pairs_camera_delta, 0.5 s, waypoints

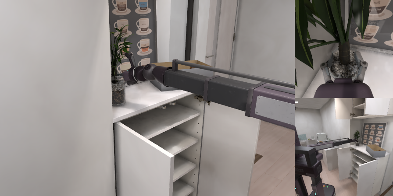R -153 -98 1290, -86 7 50, 46 -30 84, 52. Camera 483, 1 -94 -34

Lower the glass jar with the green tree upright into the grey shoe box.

position x=-1 y=-1 z=+0 rotation rx=+0.0 ry=-0.1 rz=+0.2 grip=-40
